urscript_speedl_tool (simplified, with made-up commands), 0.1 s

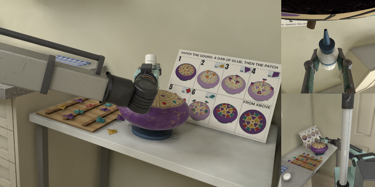R 50 185 915, 13 -15 98, -98 10 14, 36. Base. Camera 1215, 2 29 96, 100 -8 0

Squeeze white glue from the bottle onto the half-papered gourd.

speedl(in_tool([0.033, -0.002, -0.006, 0.00, 0.00, 0.00]), a=5)
rq_move(255)
set_base([0.000, 0.000, 0.00])
